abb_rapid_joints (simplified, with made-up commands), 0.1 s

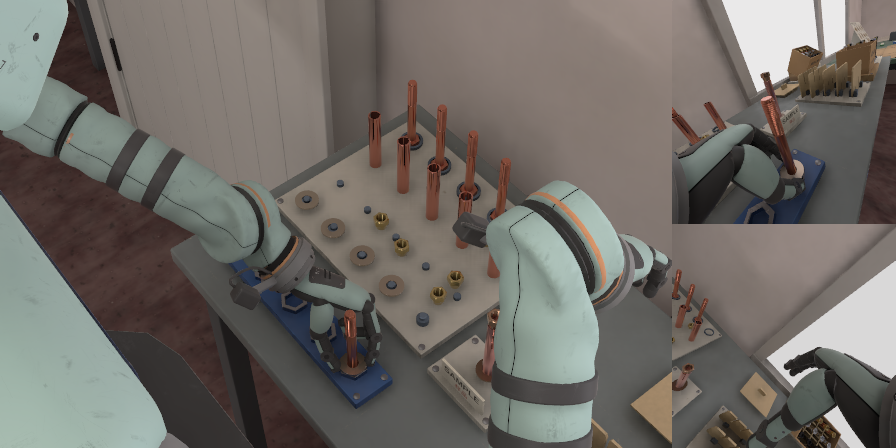R joints 31 13 -18 121 62 -142 86, 448 -130 269, 0 0 -100, 100 0 0, 81, tips 13 -10 103, 18 89 104, 3 90 105. L joints 27 47 -69 97 59 -20 35, 348 90 16, -21 -45 -87, -86 50 -5, 13, tips 14 -21 104, 13 -57 106, 5 -37 58. Torso joints 376. Base. Camera 2 -404 998, 35 52 -78, 80 -61 -4
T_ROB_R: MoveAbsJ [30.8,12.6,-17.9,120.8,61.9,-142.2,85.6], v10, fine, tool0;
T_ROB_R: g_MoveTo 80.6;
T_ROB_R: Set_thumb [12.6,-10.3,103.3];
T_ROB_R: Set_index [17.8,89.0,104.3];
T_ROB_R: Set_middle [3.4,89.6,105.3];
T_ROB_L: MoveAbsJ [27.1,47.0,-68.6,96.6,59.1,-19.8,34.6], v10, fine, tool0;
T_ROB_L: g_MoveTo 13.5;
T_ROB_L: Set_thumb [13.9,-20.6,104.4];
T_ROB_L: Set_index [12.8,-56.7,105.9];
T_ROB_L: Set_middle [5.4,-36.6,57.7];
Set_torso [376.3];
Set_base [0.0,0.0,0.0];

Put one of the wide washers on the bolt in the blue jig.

T_ROB_R: MoveAbsJ [30.9,12.6,-17.9,120.7,61.8,-142.1,85.6], v10, fine, tool0;
T_ROB_L: MoveAbsJ [27.0,46.9,-68.6,96.4,59.0,-19.9,34.6], v10, fine, tool0;
T_ROB_L: g_MoveTo 0.0;
T_ROB_L: Set_thumb [14.1,-25.0,103.8];
T_ROB_L: Set_index [13.1,-52.4,105.3];
T_ROB_L: Set_middle [5.3,-36.6,57.6];
